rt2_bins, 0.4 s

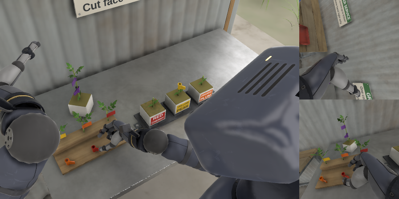R 537 42 60, 31 70 -64, 92 -38 3, 24, tips 15 20 124, 15 74 125, 7 43 74, -10 40 66, -22 39 59. L 511 203 508, 83 -55 11, -55 -75 38, 96, tips 15 12 123, 21 -106 124, 4 -106 125, -13 -107 122, -28 -104 102. Camera 1 228 858, 56 -39 -73, -55 -83 2

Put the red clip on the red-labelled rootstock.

0 132 137 116 128 126 126 212 128 132 128 128 124 128 128 128 128 128 128 128 128 128 128 128 128 128 128 128 128 0 128 128 128 128 128 128 128 128 128 128 128 128 128 128 128
